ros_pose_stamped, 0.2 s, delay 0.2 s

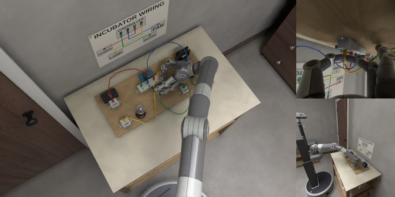R 711 -396 61, 58 58 -57, -73 68 -5, 4, tips 0 -17 159, 30 96 176, 0 10 161, -30 96 175. Base. Camera 225 46 1453, 28 -20 -94, -60 -80 0
pose: {position: {x: 0.7109, y: -0.3963, z: 0.0612}, orientation: {x: -0.365, y: 0.806, z: 0.166, w: 0.436}}
gripper: {position: 0.0038}
thumb: {thumb_x: 0.0000, thumb_y: -0.0171, thumb_z: 0.1587}
index: {index_x: 0.0303, index_y: 0.0961, index_z: 0.1757}
middle: {middle_x: 0.0000, middle_y: 0.0100, middle_z: 0.1606}
ring: {ring_x: -0.0303, ring_y: 0.0964, ring_z: 0.1754}
base: {forward: 0.0000, left: 0.0000, turn_left: 0.000}

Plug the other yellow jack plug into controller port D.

pose: {position: {x: 0.7047, y: -0.4023, z: 0.0729}, orientation: {x: -0.363, y: 0.807, z: 0.165, w: 0.437}}
gripper: {position: 0.0465}
thumb: {thumb_x: 0.0000, thumb_y: -0.0358, thumb_z: 0.1582}
index: {index_x: 0.0303, index_y: 0.1234, index_z: 0.1580}
middle: {middle_x: 0.0000, middle_y: 0.0332, middle_z: 0.1601}
ring: {ring_x: -0.0303, ring_y: 0.1247, ring_z: 0.1573}
